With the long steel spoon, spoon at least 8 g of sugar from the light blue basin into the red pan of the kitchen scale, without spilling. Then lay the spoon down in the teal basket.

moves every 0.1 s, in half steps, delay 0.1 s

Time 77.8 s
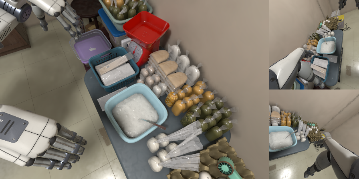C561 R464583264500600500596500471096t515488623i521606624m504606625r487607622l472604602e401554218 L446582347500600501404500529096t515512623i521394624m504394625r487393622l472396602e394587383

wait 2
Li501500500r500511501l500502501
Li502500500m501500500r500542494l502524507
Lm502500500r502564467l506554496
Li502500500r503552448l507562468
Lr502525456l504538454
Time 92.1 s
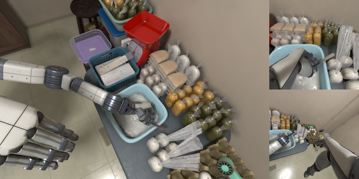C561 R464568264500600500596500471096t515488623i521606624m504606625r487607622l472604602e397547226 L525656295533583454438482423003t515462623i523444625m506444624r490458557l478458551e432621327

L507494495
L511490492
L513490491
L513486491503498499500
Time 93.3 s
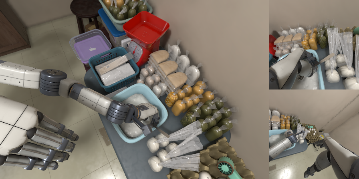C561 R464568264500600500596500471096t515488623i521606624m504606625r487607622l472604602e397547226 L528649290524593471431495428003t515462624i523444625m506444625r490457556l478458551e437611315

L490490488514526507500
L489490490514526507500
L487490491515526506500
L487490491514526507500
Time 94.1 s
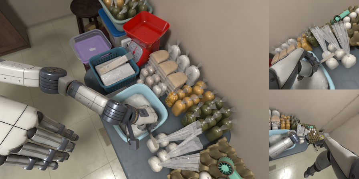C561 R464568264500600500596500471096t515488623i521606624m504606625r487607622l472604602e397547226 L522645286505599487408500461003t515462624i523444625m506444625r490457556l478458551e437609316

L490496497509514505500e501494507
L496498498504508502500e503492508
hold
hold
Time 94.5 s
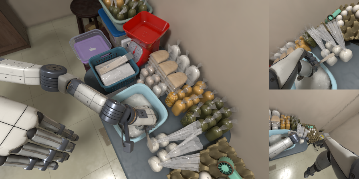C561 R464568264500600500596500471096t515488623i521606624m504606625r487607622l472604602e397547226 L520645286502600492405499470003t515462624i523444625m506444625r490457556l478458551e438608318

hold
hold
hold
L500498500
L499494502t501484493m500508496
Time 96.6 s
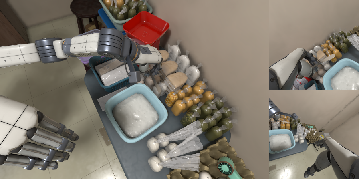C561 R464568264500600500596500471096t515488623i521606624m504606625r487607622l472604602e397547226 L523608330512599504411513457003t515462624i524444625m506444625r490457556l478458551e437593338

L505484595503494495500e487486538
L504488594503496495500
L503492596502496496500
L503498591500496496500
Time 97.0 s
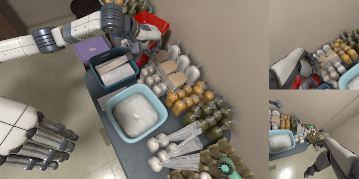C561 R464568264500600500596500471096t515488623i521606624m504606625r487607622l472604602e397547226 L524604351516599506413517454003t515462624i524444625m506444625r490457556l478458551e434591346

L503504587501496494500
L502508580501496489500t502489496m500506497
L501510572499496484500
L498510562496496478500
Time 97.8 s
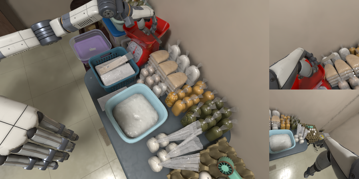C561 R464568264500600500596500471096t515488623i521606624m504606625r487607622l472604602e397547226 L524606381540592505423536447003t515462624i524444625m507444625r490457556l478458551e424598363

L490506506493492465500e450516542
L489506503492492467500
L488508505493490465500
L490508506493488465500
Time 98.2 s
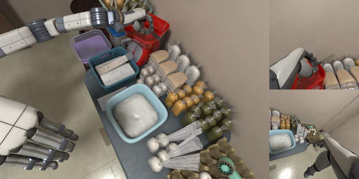C561 R464568264500600500596500471096t515488623i521606624m504606625r487607622l472604602e397547226 L523607383563578505439553441003t515462624i524444625m507444625r490457556l478458551e412603372

L491506504492488467500
L491502504492488467500
L493502505492486467500
L493504505492484467500e497532492
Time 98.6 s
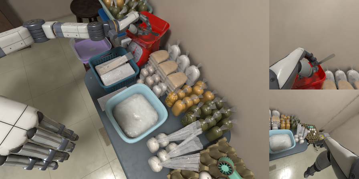C561 R464568264500600500596500471096t515488623i521606624m504606625r487607622l472604602e397547226 L522607384581558509461564434003t515463624i524444625m507444625r490457556l478458551e407607375

L491504504493484470500
L492500503495488475500
L495500502496492482500
hold
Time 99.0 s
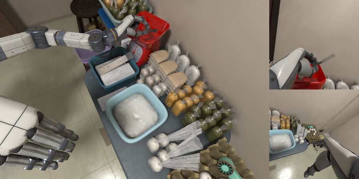C561 R464568264500600500596500471096t515488623i521606624m504606625r487607622l472604602e397547226 L520606385591539516483568428003t515463624i524444625m507444625r490457556l478458551e407614373

hold
hold
hold
hold
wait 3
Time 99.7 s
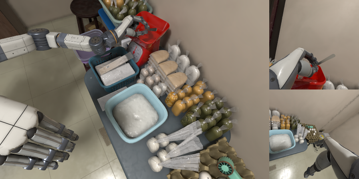C561 R464568264500600500596500471096t515488623i521606624m504606625r487607622l472604602e397547226 L520606385592536517487567427003t515463624i524444625m507444625r490457556l478458551e407615372

hold
L503492499500502504500
L505482496501506512500
L506468492502512519500t503489496
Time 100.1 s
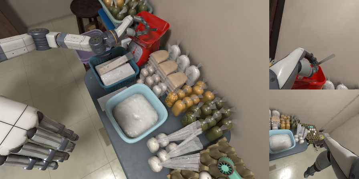C561 R464568264500600500596500471096t515488623i521606624m504606625r487607622l472604602e397547226 L520606385591538516485567427003t515463624i524444625m507444625r490457556l478458551e407615372

L505458489502514526500
L506452485503516529500
L507454477501518530500
L507462465497520528500
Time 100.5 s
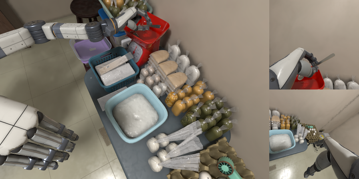C561 R464568264500600500596500471096t515488623i521606624m504606625r487607622l472604602e397547226 L521598382584553508466564431003t516463624i524444625m507444625r490457556l478458551e408606375

L505470451495520527500
L503478437492522525500
L504486426490524524500
L503494414486524522500
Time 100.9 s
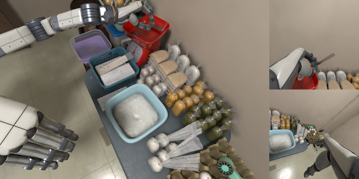C561 R464568264500600500596500471096t515488623i521606624m504606625r487607622l472604602e397547226 L522592372572569493444551435003t516463624i524444625m507444625r490457556l478458551e413602372

L504498405485522521500
L504506401483522520500
L504512399484522519500
L503520394484524519500
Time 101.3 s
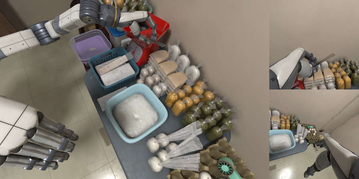C561 R464568264500600500596500471096t515488623i521606624m504606625r487607622l472604602e397547226 L522592351556578473426533442003t516463624i524444625m507444625r490457556l478458551e421601365

L503526394485522517500e528502463
L504534392485522517500t501489496e527504460
L504540396487520516500e526508457
L503544398488518514500e522514457
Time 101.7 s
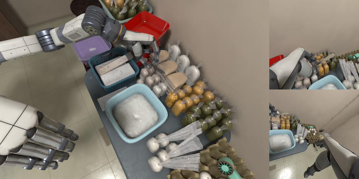C561 R464568264500600500596500471096t515488623i521606624m504606625r487607622l472604602e397547226 L522598326539580455413516453003t516463624i524444625m507444625r490457556l478458551e428602356

L504546403489518512500
L504552412488516510500
L503560419489514508500
L504568435489510503500
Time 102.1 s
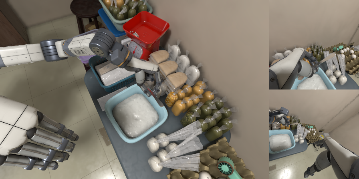C561 R464568264500600500596500471096t515488623i521606624m504606625r487607622l472604602e397547226 L523609304524579444407504465003t516463624i524444625m507444625r490457556l478458551e433605346

L505574451488506501500
L505572469489502499500
L504562479490500497500
L504546488492500498500
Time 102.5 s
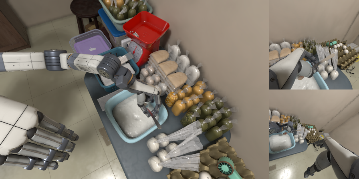C561 R464568264500600500596500471096t515488623i521606624m504606625r487607622l472604602e397547226 L524624293520575437405500470003t516463624i524444625m507444625r490457556l478458551e432613341

L503526495
L501512498498500499500
hold
L500500500
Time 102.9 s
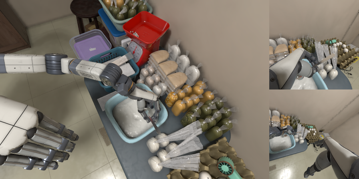C561 R464568264500600500596500471096t515488623i521606624m504606625r487607622l472604602e397547226 L524631291521572434405500470003t516463624i524444625m507444625r490457556l478458551e431617341

hold
Lt501486496i498508497
L501504498t501482493i498510496m499508496
L501512498t501481492
L500522496t502480492i498511495m499509496
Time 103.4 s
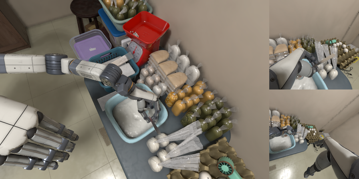C561 R464568264500600500596500471096t515488623i521606624m504606625r487607622l472604602e397547226 L525631291521572434405500470003t515462624i523444625m507444625r490457556l478458551e431617341

L502532492m499510496
L502544492
L501552494502500501500
L500546500504500502500
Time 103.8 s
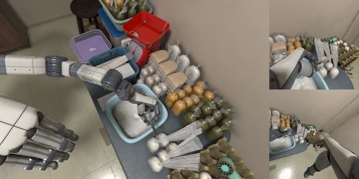C561 R464568264500600500596500471096t515488623i521606624m504606625r487607622l472604602e397547226 L525638289521572434405500470002t515462624i524445624m507444625r490457556l478458551e430620339

L498542504506500501500
L497534510506500501500
L496528512506500501500e498500508
L495526513508500502500
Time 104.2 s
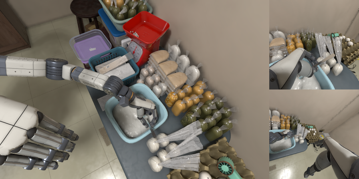C561 R464568264500600500596500471096t515488623i521606624m504606625r487607622l472604602e397547226 L525647290520574436405500470002t515462624i524445624m507445625r490457556l478458551e429623338

L495522513509500505500
L495518513511500505500
L497514514512500504500
L495510513513500502500
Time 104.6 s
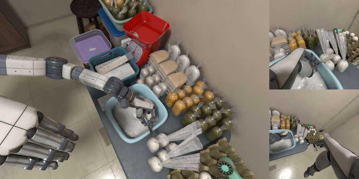C561 R464568264500600500596500471096t515488623i521606624m504606625r487607622l472604602e397547226 L524653293518579442405499470002t515462624i524445624m507445625r490457556l478458551e428622339

L495506513512500504500
L496504512513500505500
L499502511513500505500
L498498508513500505500
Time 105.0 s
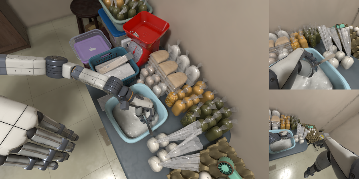C561 R464568264500600500596500471096t515488623i521606624m504606625r487607622l472604602e397547226 L523655296516585449405500470002t515462624i524445624m507445625r490457556l478458551e429621340

L497496505516500504500
L498496504518500505500
L501494503518500505500t504480492i498510496m498511494
L499492502518500505500
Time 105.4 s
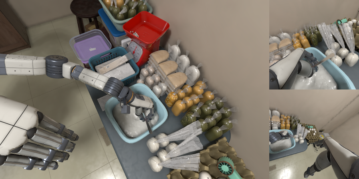C561 R464568264500600500596500471096t515488623i521606624m504606625r487607622l472604602e397547226 L522654298513591460405500469002t515462624i524445624m507444625r490457556l478458551e431619338

L499492502520500506500
L499490502519500507500
L500486500519500507500
L502480501520500506500
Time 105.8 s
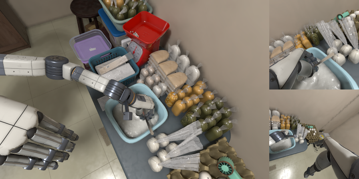C561 R464568264500600500596500471096t515488623i521606624m504606625r487607622l472604602e397547226 L522653299508596473405500469002t516462624i524445625m505445625r490457556l478458551e433615335

L503476499521500506500
L501474498520500506500
L500476500516500504500
L500482500512500504500
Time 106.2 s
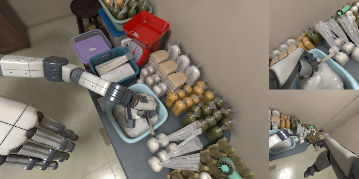C561 R464568264500600500596500471096t515488623i521606624m504606625r487607622l472604602e397547226 L522648300504599487405500469002t516462624i524445625m505445625r490457556l478458551e436610329

L500488500508500502500t502480492m500509495
hold
hold
hold
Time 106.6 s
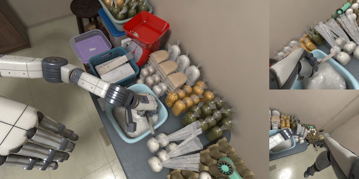C561 R464568264500600500596500471096t515488623i521606624m504606625r487607622l472604602e397547226 L522645300502600494405500469002t516462624i524445625m506445625r490457556l478458551e437608327

hold
hold
hold
hold
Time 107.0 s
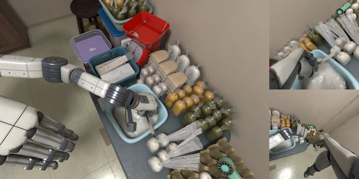C561 R464568264500600500596500471096t515488623i521606624m504606625r487607622l472604602e397547226 L522645300502600494405500469002t516462624i524445625m506445625r490457556l478458551e437608327

hold
L499494502t501481493m500508496
L500486504t501483494i498509496
L502472510503498499500t501485495i498509497m500507497
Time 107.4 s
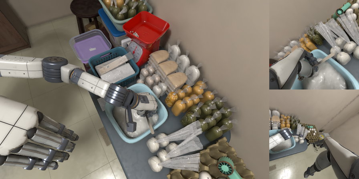C561 R464568264500600500596500471096t515488623i521606624m504606625r487607622l472604602e397547226 L521645300502600494405500469002t516462624i524445625m506445625r490457556l478458551e437608327

L502460514t501486495i498508497
L502444519504496497500m499506497
L503434524506494496500t501486495i498507497
L505428534506494496500t501487496
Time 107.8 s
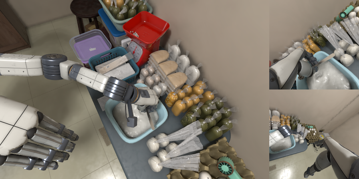C561 R464568264500600500596500471096t515488623i521606624m504606625r487607622l472604602e397547226 L522637303503600495405502467003t515463624i523445625m507445625r490457556l478458551e438604329

L504426545506494496500
L505430556505494494500
L505436565505492494500
L505442579505492494500i499506498
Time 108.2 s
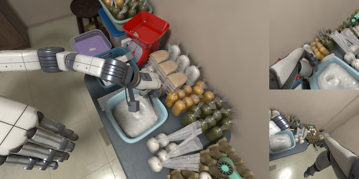C561 R464568264500600500596500471096t515488623i521606624m504606625r487607622l472604602e397547226 L523621313507600500407507463003t515463624i523445624m506445625r490457556l478458551e438597332

L505448583504492493500e491474540
L504454589504492493500m500505497
L504462594503492495500
L504472594503492495500
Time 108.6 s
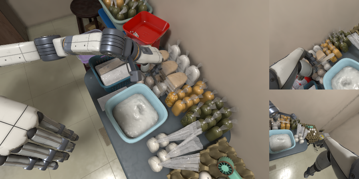C561 R464568264500600500596500471096t515488623i521606624m504606625r487607622l472604602e397547226 L524609331512599504410512458003t515463624i523444625m506445625r490457556l478458551e437592339

L503478591503494495500
L502484593503494495500
L503492591503496495500
L503500591503496495500
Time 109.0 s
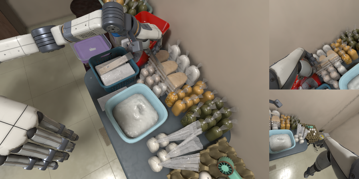C561 R464568264500600500596500471096t515488623i521606624m504606625r487607622l472604602e397547226 L524604352515599506413516454003t515463624i523444625m506444625r490457556l478458551e434589346

L502504589501496494500
L500508579499496488500
L498510571497496483500
L497510559497496476500
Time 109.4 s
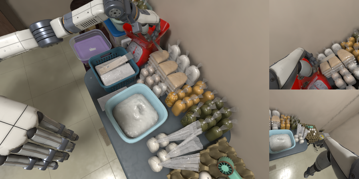C561 R464568264500600500596500471096t515488623i521606624m504606625r487607622l472604602e397547226 L525605370521598506415521451003t515463624i523444625m506444625r490457556l478458551e431589352

L496508543495494470500
L492510529494494468500e448532561
L489510517493494465500e443530559
L489508508493494465500
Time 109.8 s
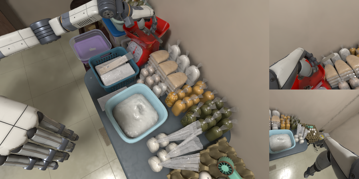C561 R464568264500600500596500471096t515488623i521606624m504606625r487607622l472604602e397547226 L524606381541591505424537447003t515463624i523444625m506444625r490457556l478458551e423597364

L490508506493492465500
L490506506493492465500
L488506505493490465500
L491506504492490467500
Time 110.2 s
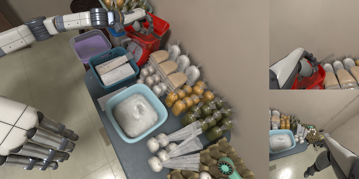C561 R464568264500600500596500471096t515488623i521606624m504606625r487607622l472604602e397547226 L523607383564577505440554441003t515463624i523444625m506444625r490457556l478458551e412601373

L491506504492488467500
L491504504492486467500
L491502504492486467500
L493504505492484467500e498522495
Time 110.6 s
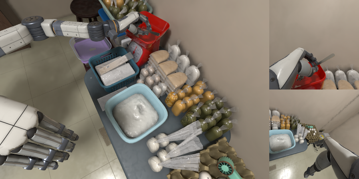C561 R464568264500600500596500471096t515488623i521606624m504606625r487607622l472604602e397547226 L522607384581559509461564434003t515463624i523444625m506444625r490457556l478458551e407604376

L493502505493484470500
L495502502495488475500
L495500502496492482500
hold
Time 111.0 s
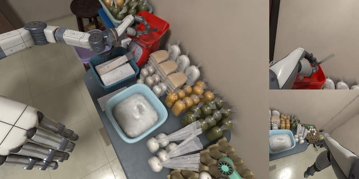C561 R464568264500600500596500471096t515488623i521606624m504606625r487607622l472604602e397547226 L520606385591539516483568428003t515463624i523444625m506444625r490457556l478458551e407610374

hold
hold
hold
hold
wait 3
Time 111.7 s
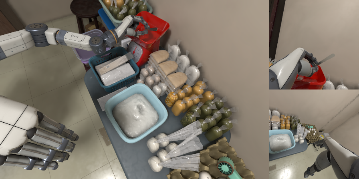C561 R464568264500600500596500471096t515488623i521606624m504606625r487607622l472604602e397547226 L520606385592536517487567427003t515463624i523444625m506444625r490457556l478458551e407611374

hold
L500492500500504504500
L499482497502508510500
L498470495503514517500
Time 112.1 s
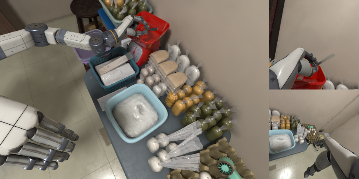C561 R465568264500600500596500471096t515488623i521606624m504606625r487607622l472604602e397547226 L520606385591538516485567427003t515463624i523444625m506444625r490457556l478458551e407610374

L497462492502520526500
L494456490503522529500
L492458489504522527500
L488470487504524527500
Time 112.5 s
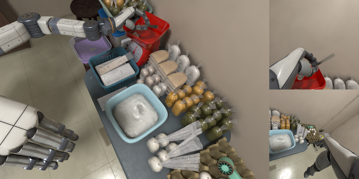C561 R464568264500600500596500471096t515488623i521606624m504606625r487607622l472604602e397547226 L519599383585553505464564432003t515463624i523444625m506444625r490457556l478458551e404601378

L485478486506524528500
L483486485507524526500
L480492483507526526500
L478498482507526526500
